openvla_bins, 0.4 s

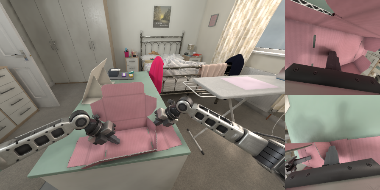R 66 167 533, -55 60 58, 83 37 42, 0. L -126 229 471, 53 66 53, 83 -54 -16, 0. Base. Head -8 32. Camera 460, 0 -85 -53

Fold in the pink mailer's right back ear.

107 132 117 160 156 104 0 128 128 128 128 128 128 2 128 128 128 128 128
